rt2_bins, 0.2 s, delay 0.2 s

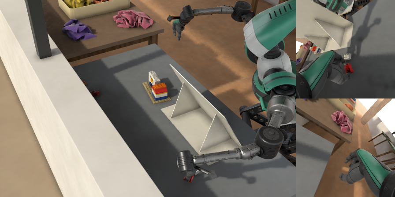R 545 -472 136, -1 0 -100, 38 -92 0, 24, tips 15 20 125, 16 74 125, 6 43 74, -10 40 66, -21 39 60. L 486 517 57, 11 -4 -99, 39 92 1, 14, tips 15 -27 124, 16 -67 125, 7 -43 66, -10 -40 59, -21 -39 54. Base. Camera 595 1436 1189, 5 -78 -63, -100 -7 0

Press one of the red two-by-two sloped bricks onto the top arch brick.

0 128 128 128 128 128 128 192 128 128 128 128 128 128 128 128 128 128 128 128 128 128 128 130 102 164 128 128 168 255 128 128 128 128 128 128 128 127 127 128 127 127 128 128 127 128 128 128
